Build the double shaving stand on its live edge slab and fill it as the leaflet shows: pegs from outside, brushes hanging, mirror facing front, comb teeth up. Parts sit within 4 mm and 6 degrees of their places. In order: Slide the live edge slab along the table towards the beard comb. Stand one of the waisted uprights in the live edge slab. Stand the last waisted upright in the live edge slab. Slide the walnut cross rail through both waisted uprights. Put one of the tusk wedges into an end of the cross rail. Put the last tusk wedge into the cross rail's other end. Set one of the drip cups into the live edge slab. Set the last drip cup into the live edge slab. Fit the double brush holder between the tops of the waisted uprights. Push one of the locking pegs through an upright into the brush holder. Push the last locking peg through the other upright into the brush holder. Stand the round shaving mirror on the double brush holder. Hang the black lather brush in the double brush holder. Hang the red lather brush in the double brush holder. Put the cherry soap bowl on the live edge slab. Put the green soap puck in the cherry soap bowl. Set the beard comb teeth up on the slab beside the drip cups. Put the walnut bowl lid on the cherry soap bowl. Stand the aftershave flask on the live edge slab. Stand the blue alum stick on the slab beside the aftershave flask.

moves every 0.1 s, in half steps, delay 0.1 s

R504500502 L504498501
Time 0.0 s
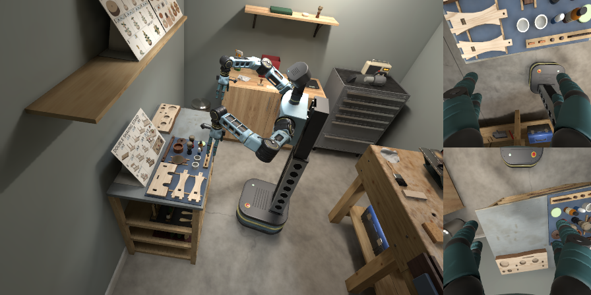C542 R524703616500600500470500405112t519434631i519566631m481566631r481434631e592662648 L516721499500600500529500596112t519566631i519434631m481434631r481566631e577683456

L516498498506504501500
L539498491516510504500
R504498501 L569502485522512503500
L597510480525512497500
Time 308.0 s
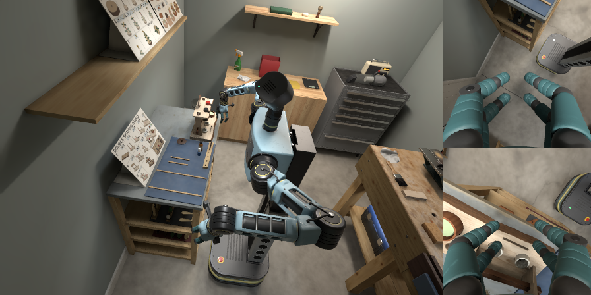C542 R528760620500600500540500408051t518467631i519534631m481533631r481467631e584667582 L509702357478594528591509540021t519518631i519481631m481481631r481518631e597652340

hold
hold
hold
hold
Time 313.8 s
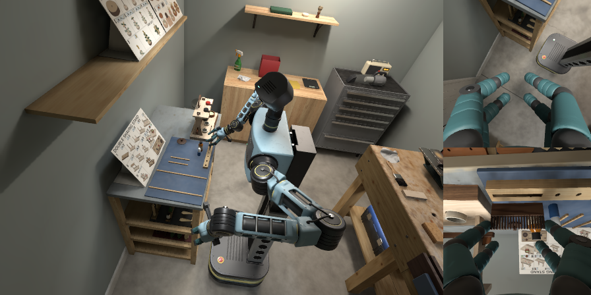C542 R509763563426566510487500401074t518456631i519546631m481536631r481464631e588664581 L509702356478593528591509540021t519518631i519481631m481481631r481518631e597652340

R520460593496498501500t500508500i500488500m500503500r500498500
R525468604t500506500i500490500m500505500r500495500
R525476602496500499500t500505500i500491500m500506500r500494500
R525486604t500504500i500493500m500506500r500494500e618600432
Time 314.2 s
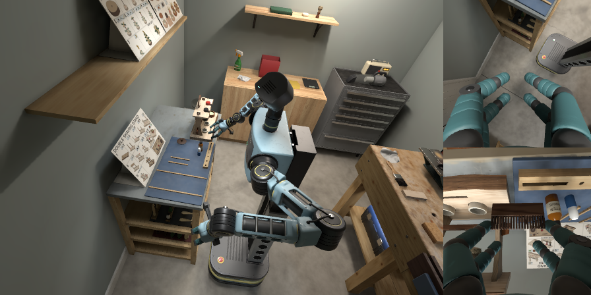C542 R513756580425566508488498401075t518456631i519547631m481535631r481464631e604661575 L509702356478593528591509540021t519518631i519481631m481481631r481518631e597652340

R526496612496502498500r500495500e602634426
R523504616494498501500t500504500i500494500m500504500e551630446
R513508621492498501500m500502500e499600480
R495516616494498501500i500492500m500499500r500501500e461574509
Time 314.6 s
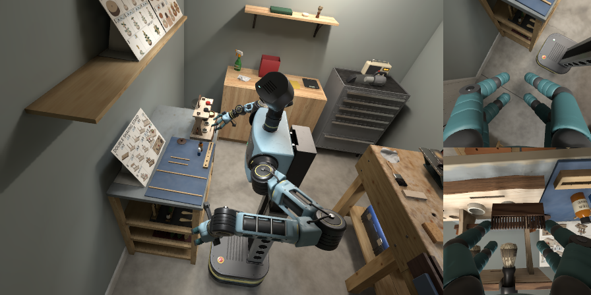C542 R518755601426567506488495401076t518456631i519547631m481541631r481459631e616683565 L509702356478593528591509540021t519518631i519481631m481481631r481518631e597652340

R467532586t500506500i500488500m500497500r500503500e438552528
R445540551498500500500i500489500m500496500r500504500e432544530
R441538517m500498500r500502500e445530523
R452526496t500505500i500491500m500501500r500499500
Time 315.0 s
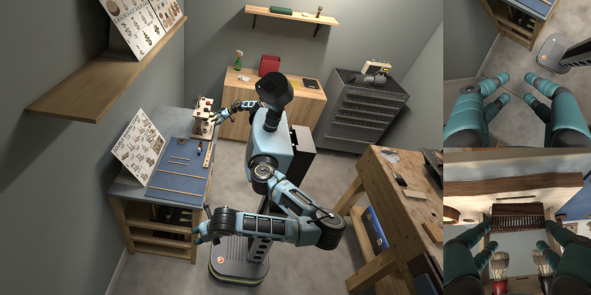C542 R512761615425566502489491401075t518456631i519547631m481538631r481462631e605692569 L509702356478593528591509540021t519518631i519481631m481481631r481518631e597652340

R473514490i500492500r500498500
R489504493t500504500i500493500m500503500r500497500
hold
Ri500494500m500502500r500498500
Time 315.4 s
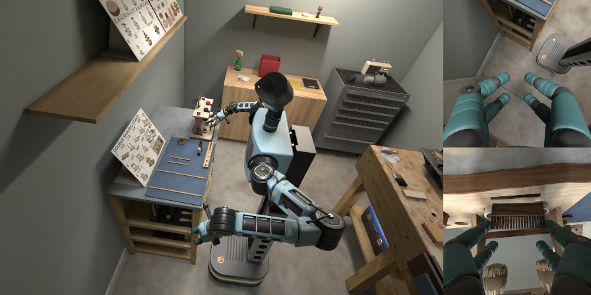C542 R508764614425566503489492401075t518456631i519547631m481539631r481460631e602693570 L509702356478593528591509540021t519518631i519481631m481481631r481518631e597652340

Ri500493500m500501500
R500500500t500506500i500490501m500498500r500502500
R500504500m500497500r500503500
R502510500e499514494
R502512500500502500500i500491500m500499500r500501500e499520492
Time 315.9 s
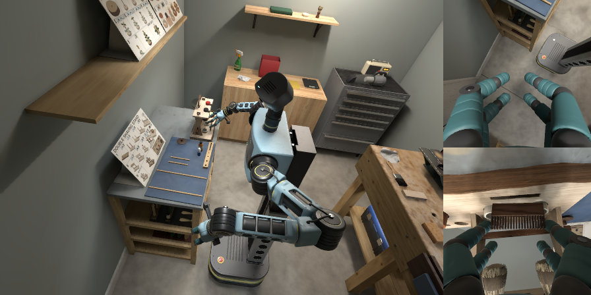C542 R508764614425567503489492401075t518456631i519547631m481539631r481461631e602693570 L509702356478593528591509540021t519518631i519481631m481481631r481518631e597652340

R502514500t500505500i500492500m500501500r500499500e499522490
R500512502502500500500t500504500i500493500m500502500r500498500e498526486
R500514502504500499500r500497500e498532482
R500514500506500499500i500494500m500502500e500530482
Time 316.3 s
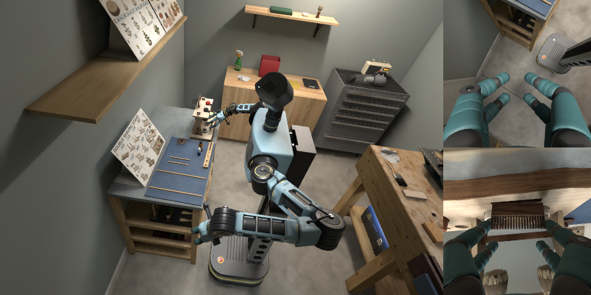C542 R508767614425566504488492401075t518456631i519547631m481539631r481460631e602698568 L509702356478593528591509540021t519518631i519481631m481481631r481518631e597652340

R501514496508500499500e504524482
R501512494510500499500t500505500i500492500m500499500r500501500e504520484
R501510496508500499500t500506500i500490500m500498500r500503500e502520484
R500512498506500499500e500522484
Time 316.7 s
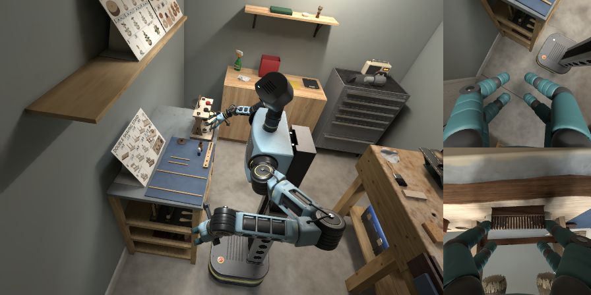C542 R508769614426567507488498401075t518456631i519547631m481540631r481459631e602702565 L509702356478593528591509540021t519518631i519481631m481481631r481518631e597652340

R500512498e498524484
R500512498t500504500i500492500m500501500r500499500e496524483
R500508498i500493501m500502500r500498500
Rr500497500
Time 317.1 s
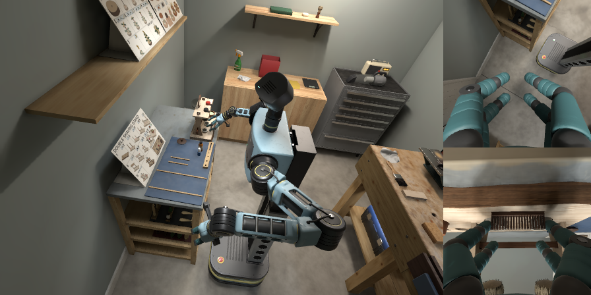C542 R508771614426567508488500401075t518456631i519547631m481539631r481461631e602706563 L509702356478593528591509540021t519518631i519481631m481481631r481518631e597652340

Ri500494501m500502500
Ri500493500r500499500
Ri500491500m500499500r500501500
Rt500503500i500494500
Rt500501500i500499500m500499500r500501500
Rt500498500i500502500m500502500r500498500
Rt500496500i500504500m500505500r500495500
Rt500493500i500507500m500510500r500491500
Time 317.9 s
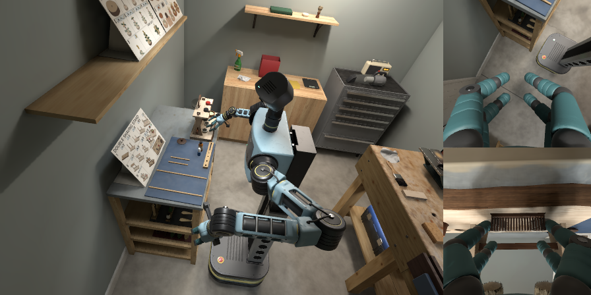C542 R508772613426567508488499401078t518454631i519549631m481541631r481459631e601707562 L509702356478593528591509540021t519518631i519481631m481481631r481518631e597652340

Rm500510500r500491500
Ri500501500
hold
hold
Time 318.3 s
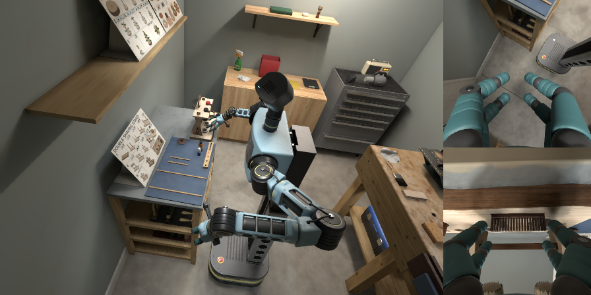C542 R508772614426567508488499401089t518448631i519553631m481551631r481449631e601707562 L509702356478593528591509540021t519518631i519481631m481481631r481518631e597652340

hold
R500474500t500500501
R502448498
R519434492
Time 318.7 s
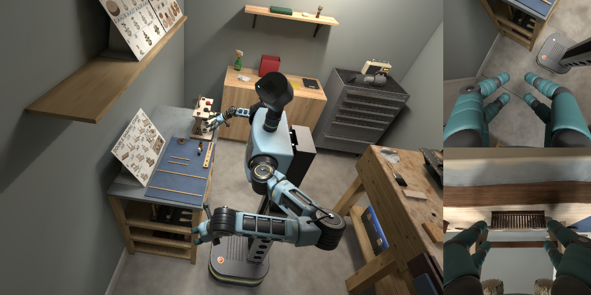C542 R508769614426567508488499401088t518448631i519553631m481551631r481449631e602706562 L509702356478593528591509540021t519518631i519481631m481481631r481518631e597652340

R540434485t500506500i500493501m500495500r500505500
R564438470501500494500t500511500i500487501m500489500r500511500e569424495
R581440452500500484500t500511500i500488500m500489500r500511500e577386498
R582430430498500471500t500511500i500489500m500489500r500511500e566348504
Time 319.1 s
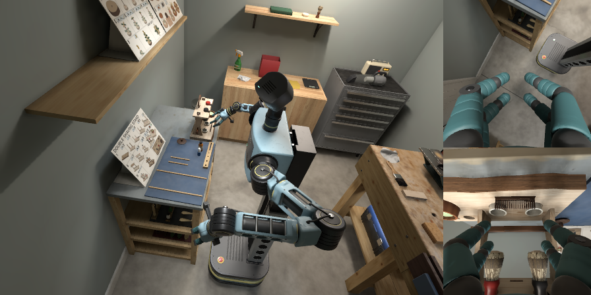C542 R518757609429570510487501401069t518457631i519543632m481543631r481457631e615691562 L509702356478593528591509540021t519518631i519481631m481481631r481518631e597652340

R570418412493500461500t500511500i500489500m500489500r500511500e548334502
R555410398492500455500t500511500i500488500m500488500r500511500e529354494 Le500500500
R544408391492498451500t500512500i500488500m500488500r500512500e520386484
R533408387494498449500t500511500i500488500m500488500r500512500e508416487
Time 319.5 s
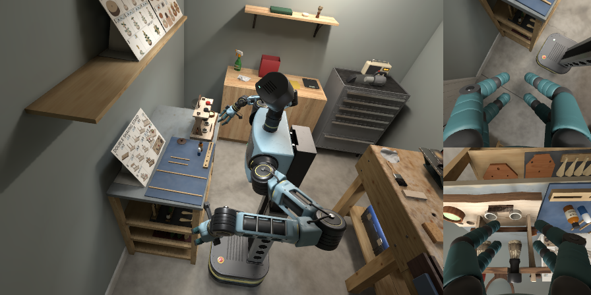C542 R530741592449586507487500401043t518471632i519530632m481530631r481469632e622665561 L509702356478593528591509540021t519518631i519481631m481481631r481518631e597652340

R521410386494498449500t500508498i500489498m500489498r500511498e492438501
R497418381492500449500t500504500i500495500m500495500r500505500e461460533
R469428381492500449500t500508498i500489497m500489497r500511497e416482572
R431454392492500451500t500514495i500479492m500480492r500521492e357506607
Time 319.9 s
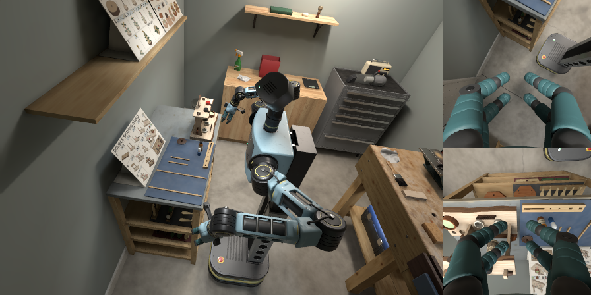C542 R531728574474597504487501401026t518479631i519521631m481522631r481479631e620657561 L509702355478593528591509540021t519518631i519481631m481481631r481518631e597652340

R398484412493500457500t500498500i500502500m500502500r500498500e310534613
R375518438496500469500t500493502
R366542461498500484500i500512504m500511504r500488504
R367562483499500494500
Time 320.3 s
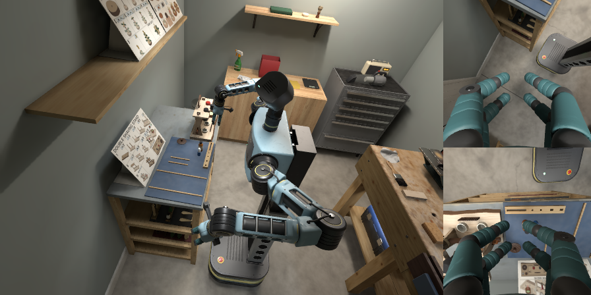C542 R511727559500600501487501401024t518479631i519519630m481520630r481480630e583663582 L508702356478593528591509540021t519518631i519481631m481481631r481518631e597652341

R373574498m500502501
R381582513
R386590524
R391594534
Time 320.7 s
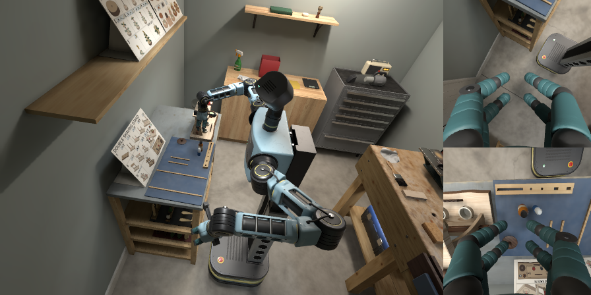C542 R491739560502600500487500401027t518478631i519521631m481521631r481478631e565670583 L508702356478593528591509540021t519518631i519481631m481481631r481518631e597652341

R396598539
R404598544
R412594543
R430578539
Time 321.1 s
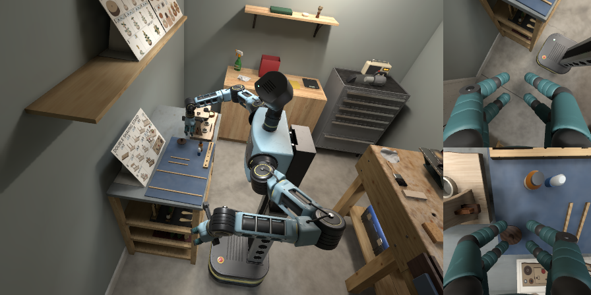C542 R472757566502600499487499401027t518478631i519521631m481521631r481478631e546679577 L508702356478593528591509540021t519518631i519481631m481481631r481518631e597652341

R450558532
R473534521
R490514513
hold
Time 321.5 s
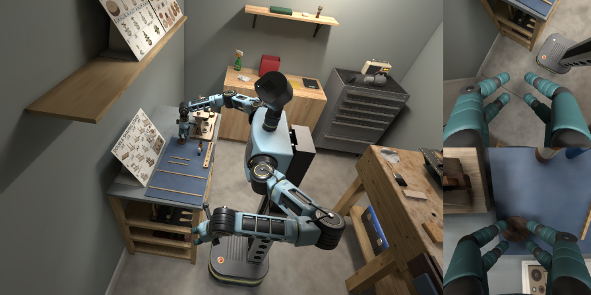C542 R464767571501600500487500401027t518478631i519521631m481521631r481478631e535686570 L508702356478593528591509540021t519518631i519481631m481481631r481518631e597652341

hold
hold
hold
hold
hold
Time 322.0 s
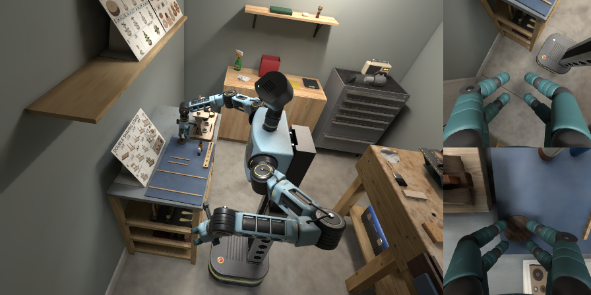C542 R464767572500600500487500401027t518478631i519521631m481521631r481478631e536686570 L508702356478593528591509540021t519518631i519481631m481481631r481518631e597652341

R500498502
hold
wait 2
R502516498
R504532499
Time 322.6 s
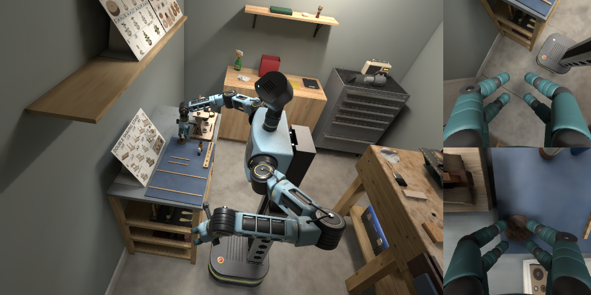C542 R463767572500600500487500401027t518478631i519521631m481521631r481478631e536686570 L508702356478593528591509540021t519518631i519481631m481481631r481518631e597652341

R504544499
R504542499
R502538500
R502532500
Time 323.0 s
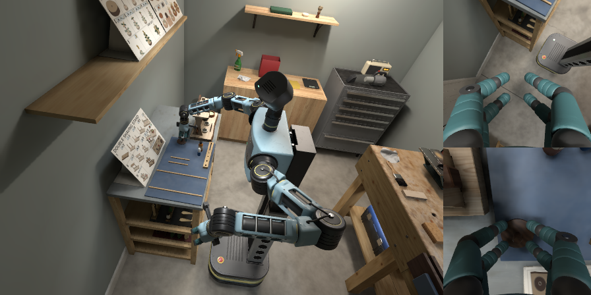C542 R464774572500600500487500401027t518478631i519521631m481521631r481478631e534689568 L508702356478593528591509540021t519518631i519481631m481481631r481518631e597652341

R502522500
hold
hold
Rt500505500i500495500m500495500r500505500
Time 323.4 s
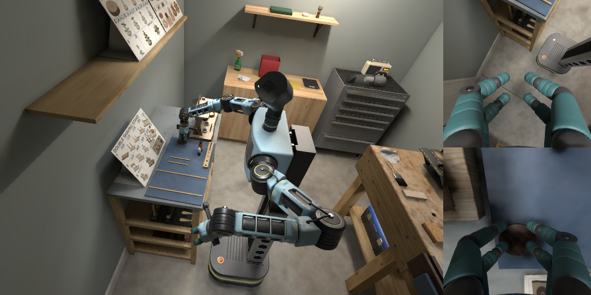C542 R464778572500600500487500401027t518478631i519521631m481521631r481478631e533691566 L508702356478593528591509540021t519518631i519481631m481481631r481518631e597652341

hold
Rt500505500i500495500m500495500r500505500
Ri500498500m500498500r500502500
Rt500506498i500491497m500491497r500509497
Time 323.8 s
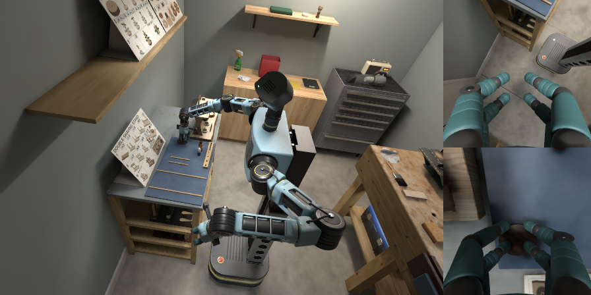C542 R464778572500600500487500401018t518483631i519517631m481517631r481483631e533691566 L508702356478593528591509540021t519518631i519481631m481481631r481518631e597652341

Rt500512495i500481492m500481492r500519492
Rt500516493i500476488m500475488r500525488
Rt500510496i500484492m500479490r500521490
R502496498t500503499i500495498m500484493r500516493
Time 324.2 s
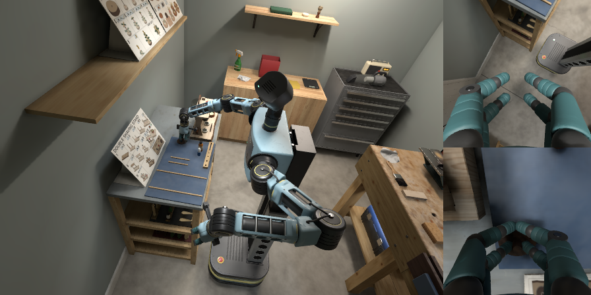C542 R464778572500600500487500401000t518493627i519504626m481514630r481486630e533691566 L508702356478593528591509540021t519518631i519481631m481481631r481518631e597652341

R502484498t500493504i500511505m500500501r500499501
R502472500t500493503
R502466500m500500501r500500501
R502468500
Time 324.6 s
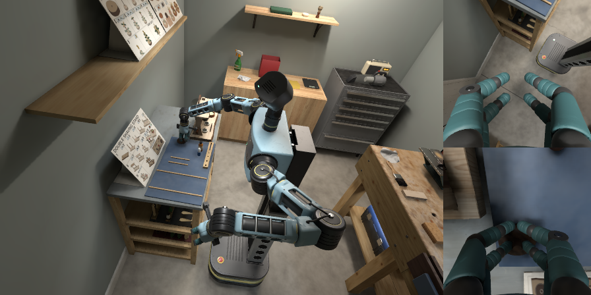C542 R464776571500600501487501401006t518488630i519510630m481515631r481485631e534690567 L508702356478593528591509540021t519518631i519481631m481481631r481518631e597652341

R502478498i500501500m500498500
Rr500502500
hold
Rm500497499r500503499
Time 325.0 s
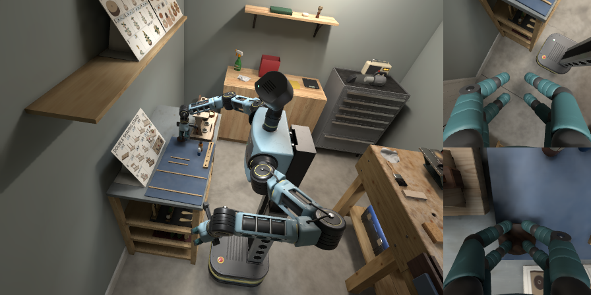C542 R464772571500600501487501401012t518486631i519514631m481515632r481484632e535688569 L508702356478593528591509540021t519518631i519481631m481481631r481518631e597652341

hold
Rr500503499
Rr500503499
hold
Rm500496498
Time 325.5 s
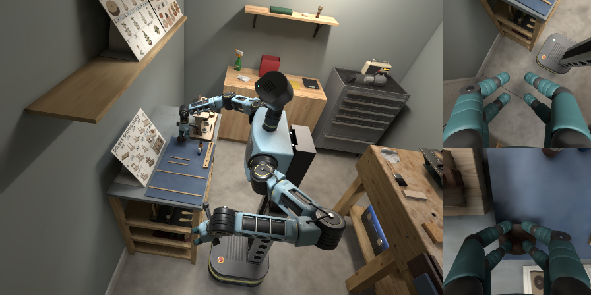C542 R464772571500600500487500401012t518486631i519514631m481515632r481485632e535688569 L508702356478593528591509540021t519518631i519481631m481481631r481518631e597652341

Rr500504498
hold
hold
hold
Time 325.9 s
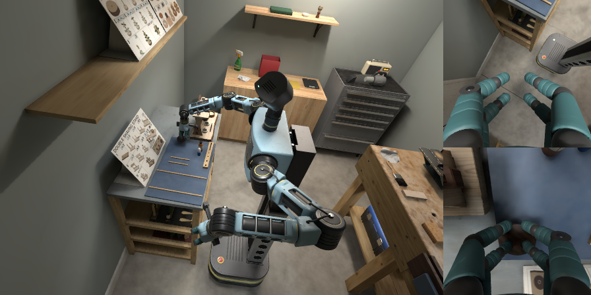C542 R464772571500600500487500401012t518486631i519514631m481515631r481485631e535688569 L508702356478593528591509540021t519518631i519481631m481481631r481518631e597652341

R501472490
R500442482r500505499
R497404475m500496498
R497380477
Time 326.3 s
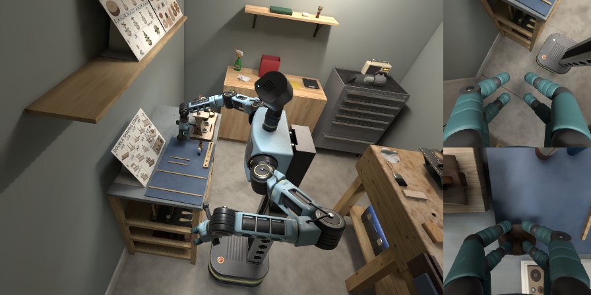C542 R463766570500600501487501401012t518486631i519514631m481515631r481485631e536686570 L508702356478593528591509540021t519518631i519481631m481481631r481518631e597652341

R496362487m500495498
R496356501
R500358516m500495499
R505366525r500505498
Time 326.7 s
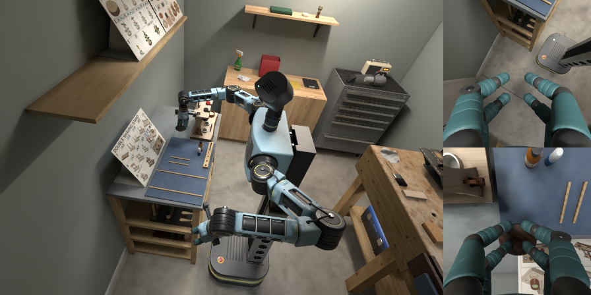C542 R462742568499600501487501401012t518486631i519514631m481515631r481485631e538679574 L508702356478593528591509540021t519518631i519481631m481481631r481518631e597652341

R509390521m500494499
R512416516
R509450507r500505498
hold
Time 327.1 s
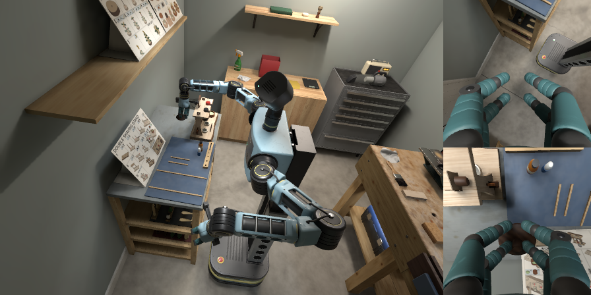C542 R464723571499600500487500401012t518486631i519514631m481515631r481485631e540673576 L508702356478593528591509540021t519518631i519481631m481481631r481518631e597652341

hold
Rm500494498r500506498
hold
hold
R504498501 B500499500
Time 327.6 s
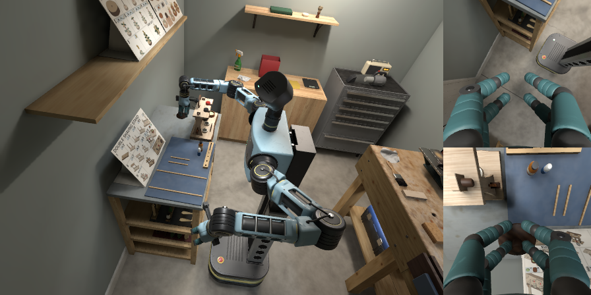C542 R464722572500600500487500401012t518486631i519514631m481515631r481485631e540672576 L508702356478593528591509540021t519518631i519481631m481481631r481518631e597652341

B500498500
B500496500
Rm500493497 B500494500
B500493500
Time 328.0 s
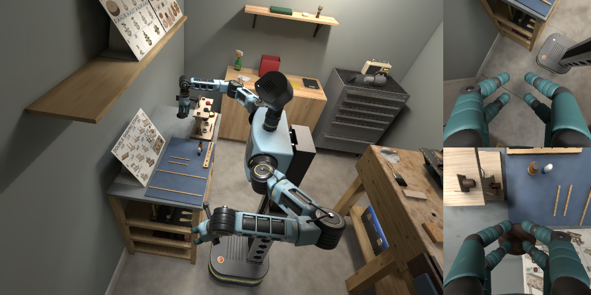C542 R464722572500600501487500401012t518486631i519514631m481515631r481485631e540672577 L508702356478593528591509540021t519518631i519481631m481481631r481518631e597652341

B500492500
Rr500507498 B500491500
B500491500
B500490501
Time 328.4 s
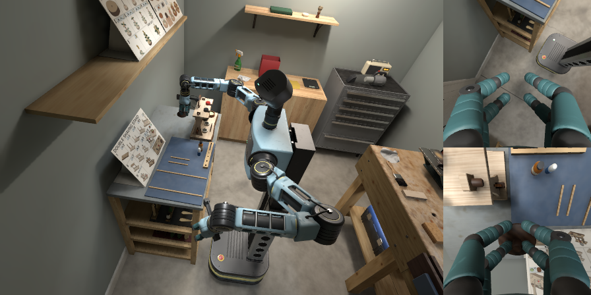C542 R464722576500600500487500401012t518486631i519514631m481514631r481485631e541672581 L509702361478593528591509540021t519518631i519481631m481481631r481518631e598652346

B500490501
B500490500
B500490500
Rr500508497 B500491500
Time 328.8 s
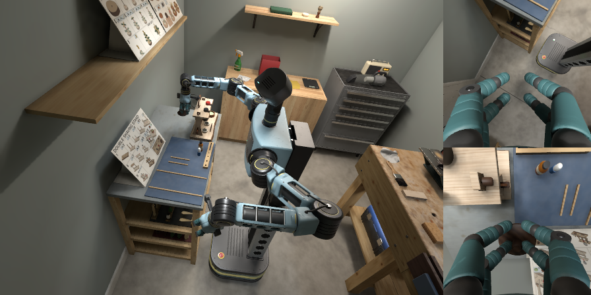C542 R465722581500600500487500401012t518486631i519514631m481514631r481485631e541672585 L509702365478593528591509540021t519518631i519481631m481481631r481518631e598652350

B500492500
Rm500493498 B500493500
B500494500
B500496500
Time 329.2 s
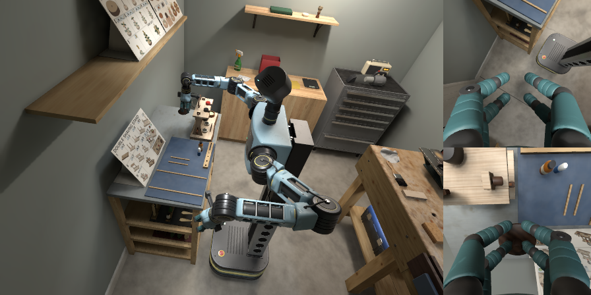C542 R465722584500600500487500401012t518486631i519514631m481514631r481486631e541672588 L510702368478593528591509540021t519518631i519481631m481481631r481518631e598652353

hold
B500499500
Rr500508497 B500499500
B500497500
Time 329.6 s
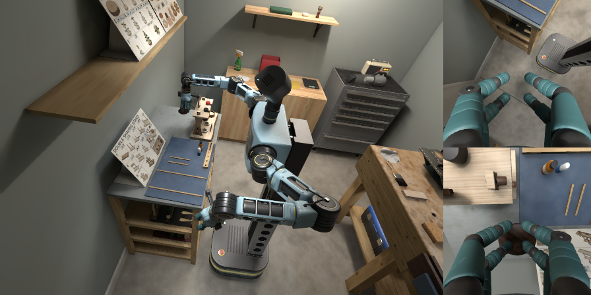C542 R465722585500600500487500401012t518486631i519514631m481515631r481486631e541672589 L510702369478593528591509540021t519518631i519481631m481481631r481518631e598652354

B500496500
Rm500492497 B500494500
B500493500
B500492500
